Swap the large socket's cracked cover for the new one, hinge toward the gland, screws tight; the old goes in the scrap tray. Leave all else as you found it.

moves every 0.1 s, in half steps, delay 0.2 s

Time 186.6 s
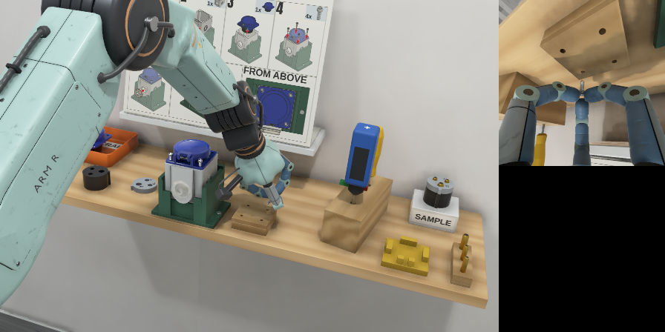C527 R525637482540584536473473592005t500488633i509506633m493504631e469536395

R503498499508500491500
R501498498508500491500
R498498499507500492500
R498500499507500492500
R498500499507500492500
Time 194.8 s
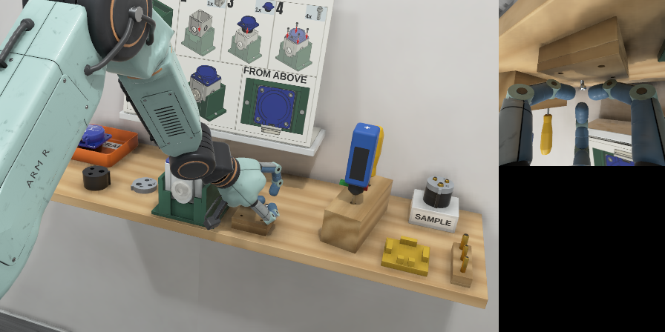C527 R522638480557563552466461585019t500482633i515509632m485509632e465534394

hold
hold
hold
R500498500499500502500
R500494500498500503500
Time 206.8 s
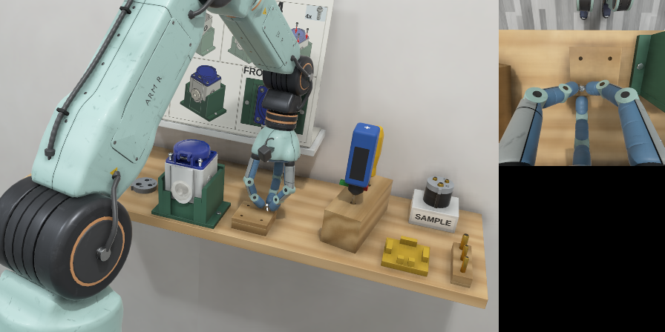C527 R521640481493598479432511573012t500486646i512507646m487507646e487527436

Ri498499499
Rt500503499i497498499m502499499
hold
Rt500502500
hold
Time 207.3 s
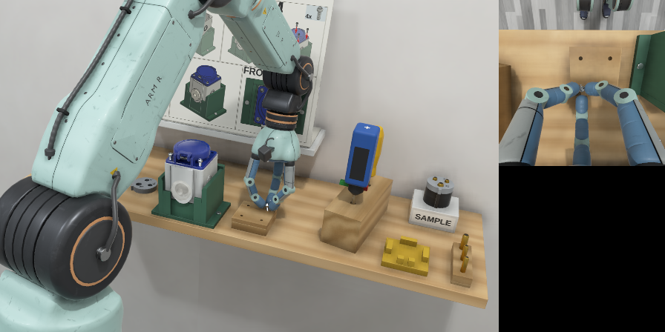C527 R521640481493598479432511573010t500488646i511507646m489506645e487527436

Ri499498499
hold
hold
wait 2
R499500497
hold
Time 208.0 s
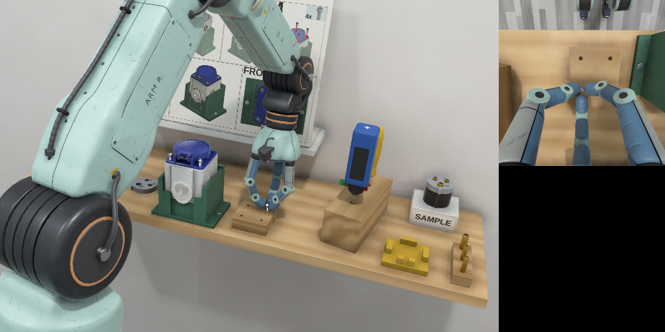C527 R521640481493598479432511573009t500488647i511507646m489506646e487527436

hold
hold
R503502499
hold
R503500499
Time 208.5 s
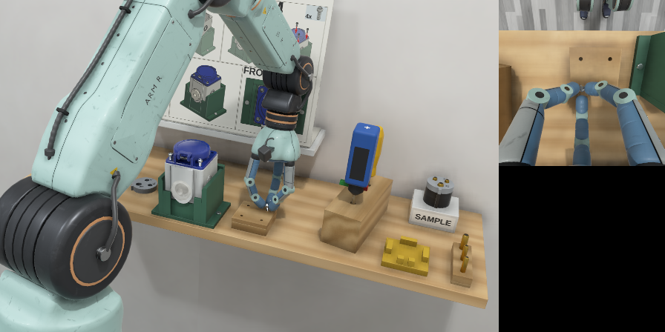C527 R521640481493598480432511573010t500488647i511507646m488507646e487527436

hold
hold
hold
R500492500
R500482500
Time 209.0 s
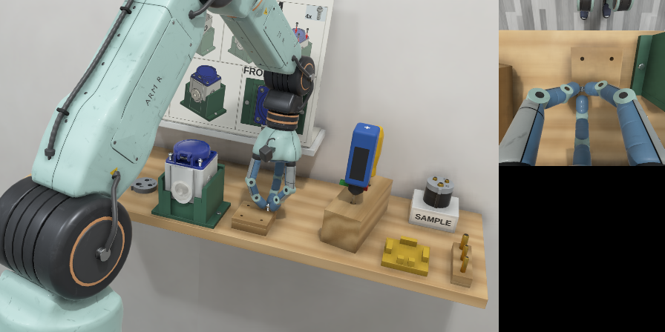C527 R522640481493598480432511573010t500488647i511507646m488507646e488527436

R497466501
R492454502500506500500
R474438510500526500500
R453428517499546502500
R443424520497556501500
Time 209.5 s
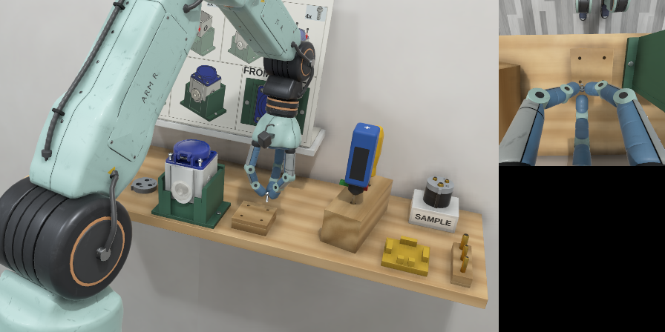C527 R520632481493598480436511576009t500488647i511507646m490506645e486524433

R442424522497558501500
R438426525498562503500
R436436524498562503500
R443460520498558503500
R451486518499548502500
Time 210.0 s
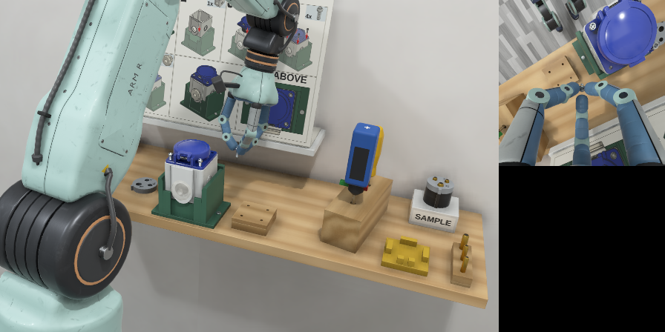C527 R504611487482597486483511598009t500488647i511507646m490506645e478517426

R471512511499528502500
R489524503
R500520500
hold
hold
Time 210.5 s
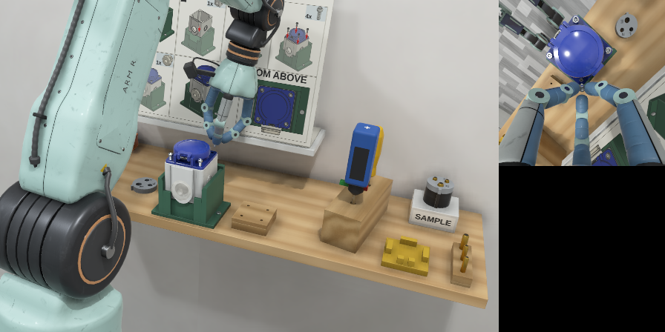C527 R495611490478597491512512599009t500488647i511507646m490506645e475515424

hold
R497502498
R494504494
R494506494
R497506498
R500504500
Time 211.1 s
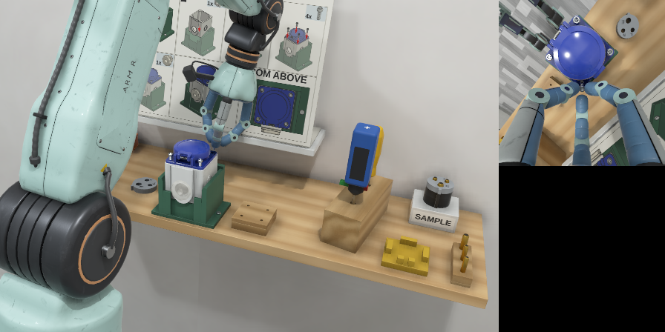C527 R495612490478597491512512599009t500488647i511507646m490506645e475515424

R500506500
R500508500
R500508500
hold
hold
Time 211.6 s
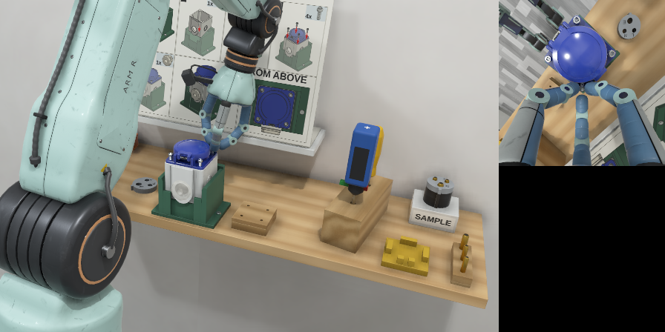C527 R494614489478597491512512599009t500488647i511507646m490506645e475515424

hold
hold
R500502500
R500506500
R500508500
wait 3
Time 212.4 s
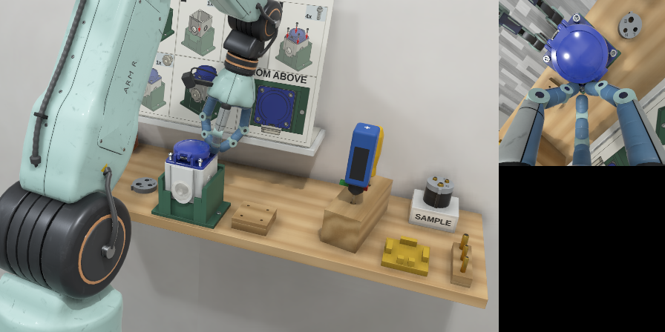C527 R494615489478597491512512599009t500488647i511507646m490506645e475516425

R500502500
R500504500
hold
Rt500502499m501499500
R500498500
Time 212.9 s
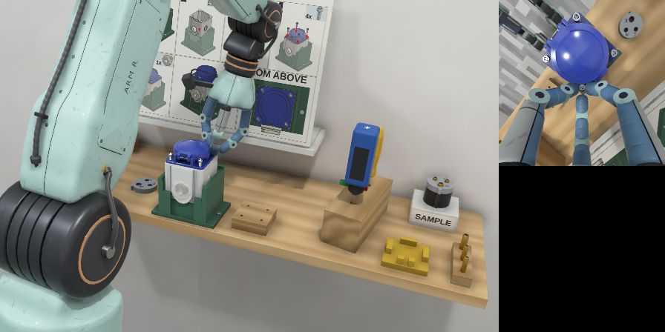C527 R494616489478597491512512599008t500488647i511507646m490506645e476516425

R500494500
R500492500i498499500
R500490500
R500488500
R502488501i499499499
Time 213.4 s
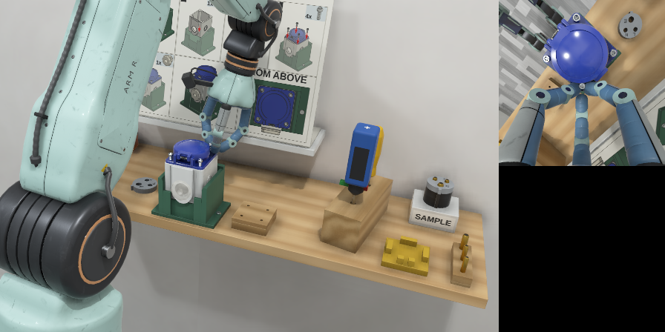C527 R494615489478597491512512599006t500490646i510506646m491505645e475516425

R505488503t500501500
R509490505500502500500
R507496504
Rt500498501i502501502m499501502
R500500500
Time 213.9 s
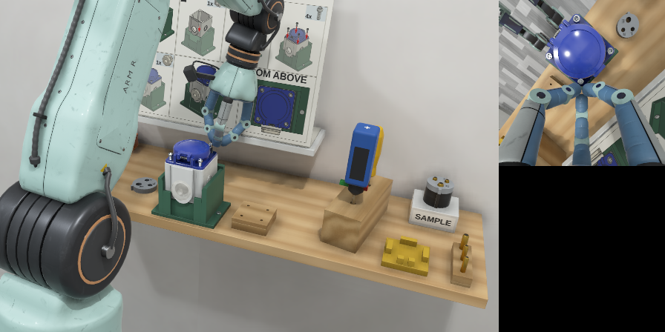C527 R495612490478597491512512599004t500490646i508505645m491505645e475515424

Rm500500501
hold
hold
hold
hold
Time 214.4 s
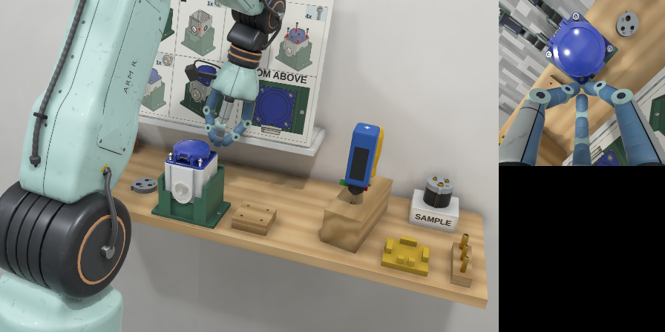C527 R496612490477597491512512599007t500489647i510506647m490506647e476516424

hold
hold
hold
hold
hold
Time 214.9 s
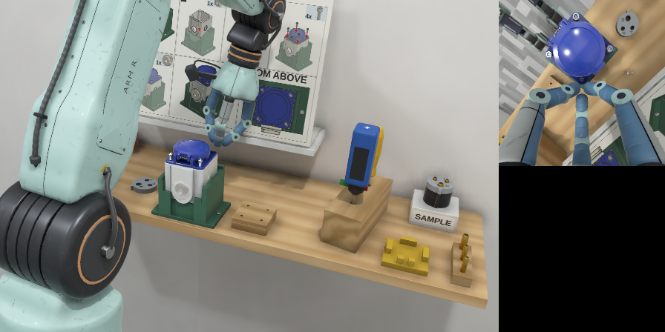C527 R496612490478597491512512599007t500489647i510506647m490506647e476516424

hold
R500484500t500499500i501500500m499501500
R500468500500498500500t500498500i502501500m498501500
R495468504498488495500
R490478506496476491500t500498500m498501500
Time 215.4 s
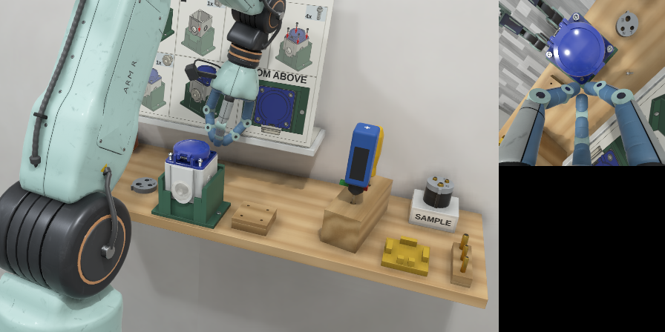C527 R496611490477597491512512599007t500488647i510506647m490506647e475515424

R485490510494470490500
R483498509495466488500t500498500i501501500
R483502509495464488500t500499500
R483500509495464488500t500499500i501501500m499501500
R483502509493464487500t500499500
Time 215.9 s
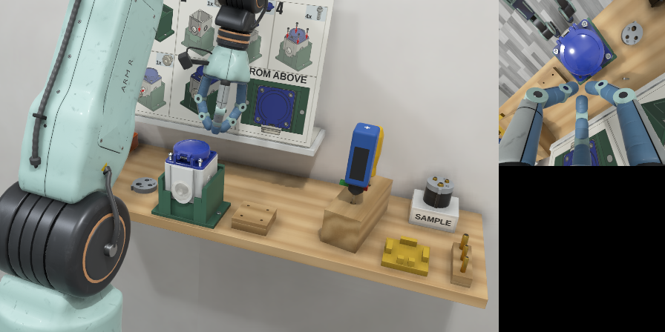C527 R493606492488598484492515599012t500486647i512507647m488507647e473515425

R483502509493464487500i501501500m498501500
R482502511495464488500t500499500
R483500509496464486500t500499500i502501500
R483502509496464486500t500499500
R483502509495464488500t500498500m499501500
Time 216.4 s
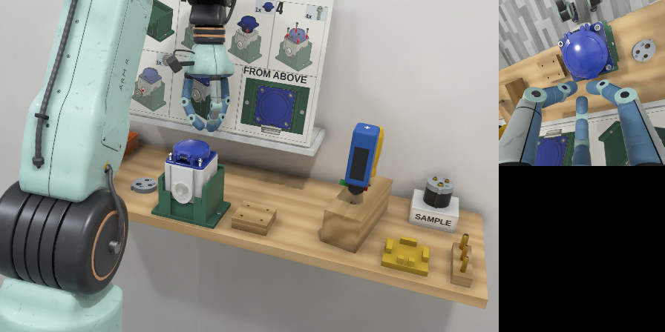C527 R489606494506597478462522590015t500484647i513508647m486508647e469516428

R483502509493464487500
R483500509493464487500i501501500m499501500
R483500509495464488500t500499500
R484502507496464486500t500499500i501501500m499501500
R484502507496464486500
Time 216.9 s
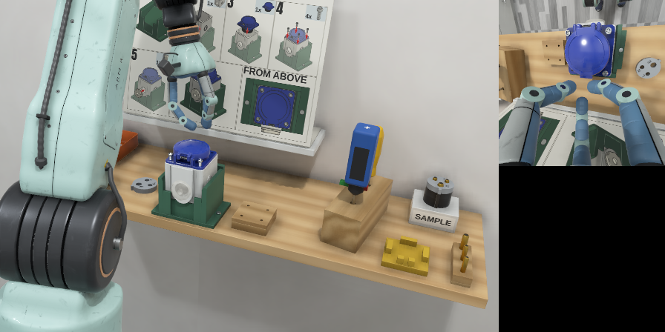C527 R485606496525594479437533571019t500482647i515509647m485509647e464516429

R483502506495464488500t500499500i501501500m498501500
R484500507495464488500t500499500
R484502507493464487500t500498500i502501500
R483502509493464487500
R483502509496464486500m499500500
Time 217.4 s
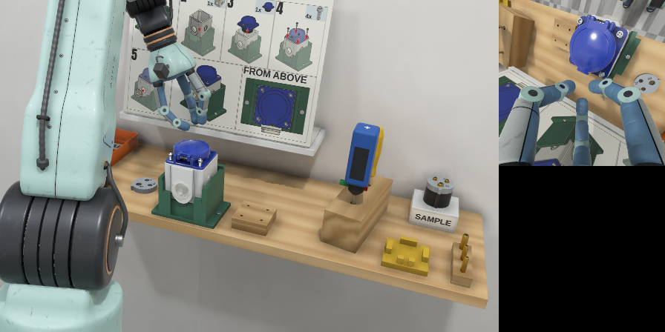C527 R482606499542590486422544545022t500481647i516510647m483510647e460515428

R484502507496464486500
R484502505495464488500t500499500i501500500m498501500
R484502507495464488500m499501500
R484502507495464488500t500498500i502501500m498501500
R484502507493464487500
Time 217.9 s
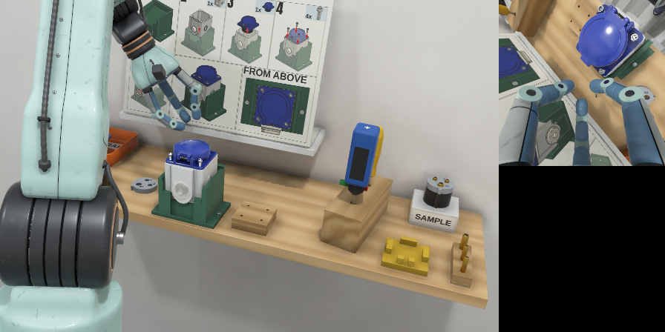C527 R477607501556583499418555515025t500479647i518511647m482510647e456514426

R484504507495464488500
R486508508495466488500t500499500
R486514508496468486500
R481530512501480478500
R479542518507494467500
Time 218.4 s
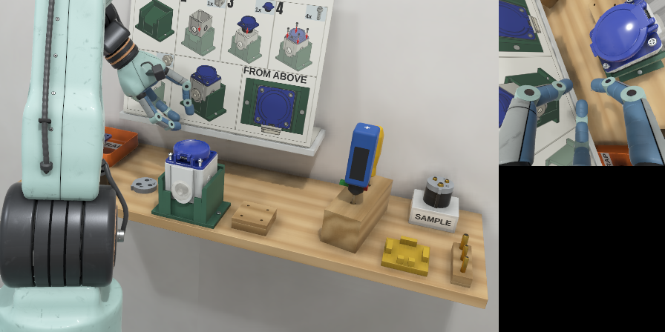C527 R474607504563576515425565486029t500477647i520511647m480511647e454513424

R473554524510502462500
R475562525512504463500
R477566524512504463500
R481562521511504465500
R490554517509502473500
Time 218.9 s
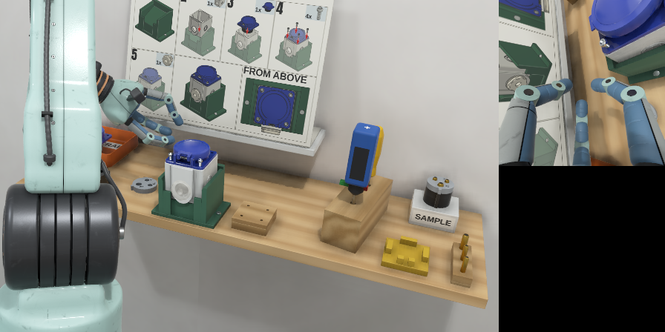C527 R468619509580555522447583485030t500477647i520511647m480511647e444524438

R501544514505500482500
R511538513502500492500
R516536512
R517532510501500498500
R516526509
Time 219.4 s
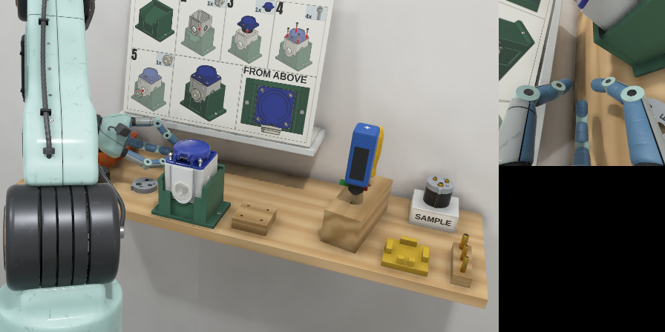C527 R467632514591535523466594491030t500477647i520512647m480511647e435541453

R509516505
hold
hold
hold
R506506506499498502500
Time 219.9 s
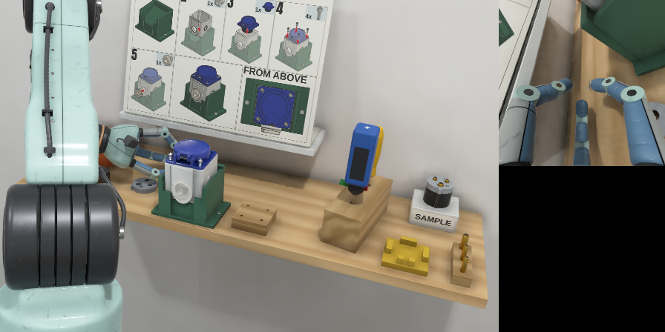C527 R470638516591534523467594492030t500477647i520512647m480511647e436546456

R512510511499496502500
R518514513499496502500
R518514513499496502500
R519512511
R518510508
R519510506
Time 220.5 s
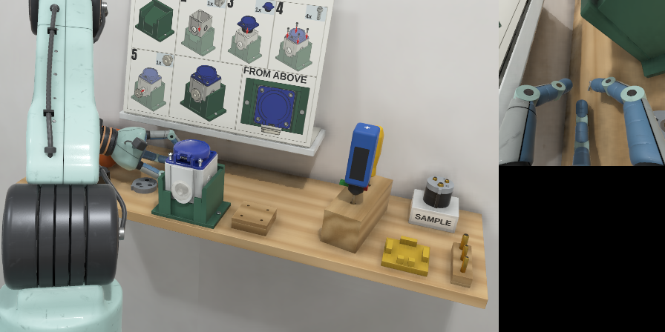C527 R473640518590536526466593490030t500477647i520512647m480511647e438547457

R517508507500502500500
R515506506500504500500
R513504505500504500500
R508502502
R502502501500502500500
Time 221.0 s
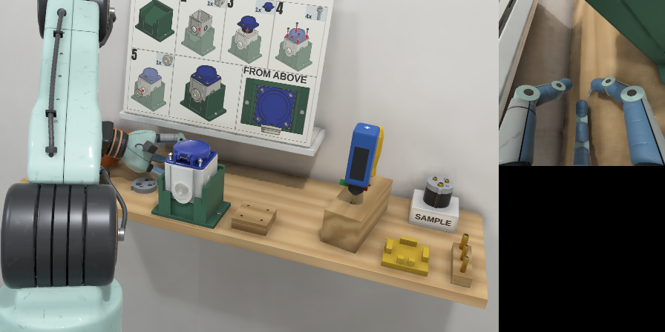C527 R478643520590536524466593490030t500477647i520512647m480511647e440549459

hold
hold
R506500501500502500500
R511502501500504500500
R512502502500504500500
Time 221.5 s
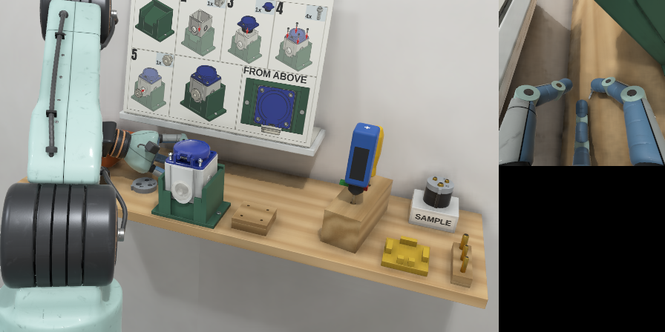C527 R479643521591536523466593491030t500477647i520512647m480511647e441550460

R514502503500504500500
R514502503500504500500
R514502503
R511500504500502500500
R510500503t500505500i496498500m504498500
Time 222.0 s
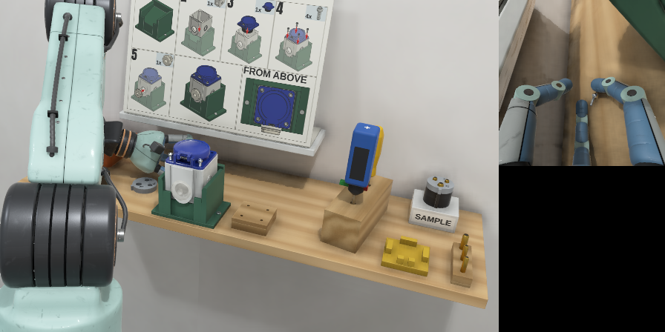C527 R482644521591536520465593492030t500477647i520512647m480511647e442551461

R506502501501502503500t500503499i495497498m504498498
R502504501499500506500t500504500i495497500m504498500
R498504499499500506500t500505500i495497500m504497500
R498504499499500506500t500504501m503498501
R498504499499500506500t500504500i495497500m504498500
